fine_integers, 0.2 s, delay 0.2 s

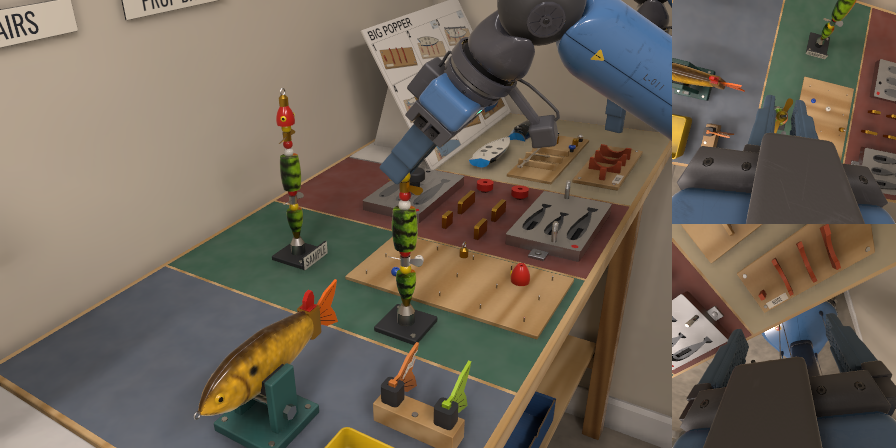R 496 32 122, 0 0 -100, 0 -100 0, 94. L 431 623 223, 57 24 -79, 38 -92 0, 22. Base. Camera -66 1063 489, 73 -51 -46, -59 -80 -6
49593,3203,12164,31413,-1,-5,9400,43051,62264,22258,-27974,-5536,-9680,2220,0,0,0

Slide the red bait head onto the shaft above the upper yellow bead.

49607,3205,12143,31415,0,-1,9400,41718,61515,22917,-27961,-5547,-9688,3620,0,0,0
